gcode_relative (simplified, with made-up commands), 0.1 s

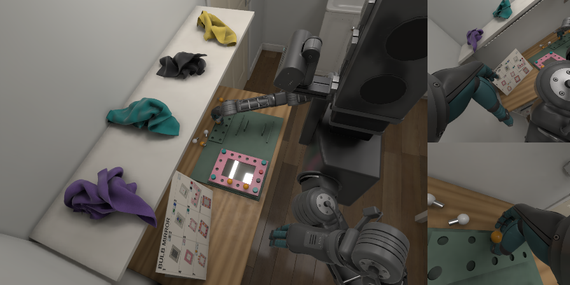R 588 -290 54, 0 -1 -100, 86 -50 0, 43, tips 15 18 124, 24 75 125, 6 76 125, -10 40 66. L 72 374 574, 0 0 -100, -100 0 0, 96, tips 15 12 123, 21 -106 124, 4 -106 125, -13 -107 122. Base. Camera 159 537 1250, 28 -47 -84, -93 -36 -11

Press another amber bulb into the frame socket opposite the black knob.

T1 G91 G1 X0.0 Y0.0 Z0.0 A0.0 B0.0 C0.0 S40.4
T1 M100 (thumb) 0.0 2.5 0.0
T1 M100 (index) 0.0 -2.5 0.0
T1 M100 (middle) 0.0 -2.5 0.0
